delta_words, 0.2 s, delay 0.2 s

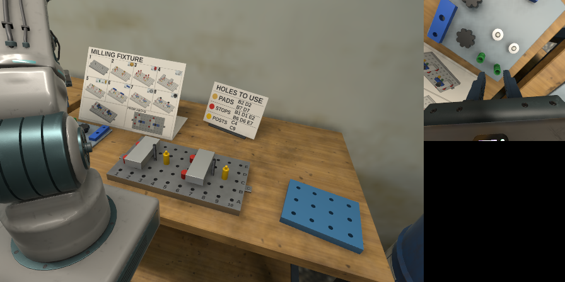R -527 446 787, 0 100 0, -88 0 -47, 32. Base. Camera 552, 5 58 81, 100 -9 0

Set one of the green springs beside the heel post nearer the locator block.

R left 16 down 26 away 8 ccw 1 tipleft 1 B500500500
